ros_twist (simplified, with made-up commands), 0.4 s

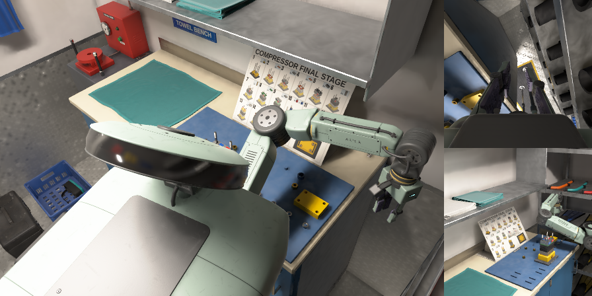R 542 -350 95, 0 0 -100, -66 -76 0, 30. Base. Camera -122 -277 912, 59 40 -70, 48 -87 -9

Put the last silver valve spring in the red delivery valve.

twist: {linear: {x: 0.227, y: 0.023, z: -0.079}, angular: {x: 0.01, y: 0.01, z: 0.15}}
gripper: {position: 0.030}
cmd_vel: {linear: {x: 0.000, y: 0.000}, angular: {z: 0.000}}
